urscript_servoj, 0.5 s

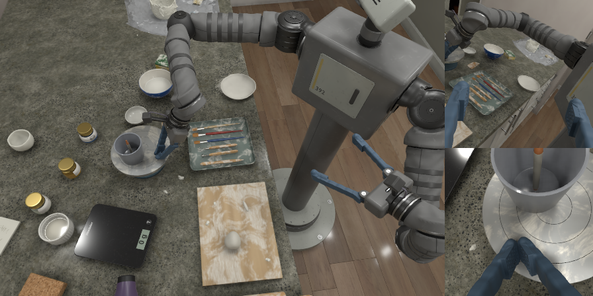R joints 89 55 -89 112 -152 104 49, 592 -309 90, 44 -19 -87, -41 -91 0, 0. L joints 40 30 5 120 -96 118 -50, 364 144 325, -18 -95 -24, -97 13 20, 124. Camera 833 218 974, -38 -38 -84, -70 71 0
servoj([1.5558, 0.9619, -1.5456, 1.9611, -2.6464, 1.8217, 0.8597]) # right
rq_move(255) # right
servoj([0.7044, 0.5235, 0.0950, 2.1022, -1.6835, 2.0681, -0.8689]) # left
rq_move(0) # left

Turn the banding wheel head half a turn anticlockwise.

servoj([1.5321, 1.1608, -1.5396, 2.0943, -2.6073, 1.7470, 0.7629]) # right
servoj([0.7062, 0.5233, 0.0913, 2.1002, -1.6853, 2.0676, -0.8694]) # left
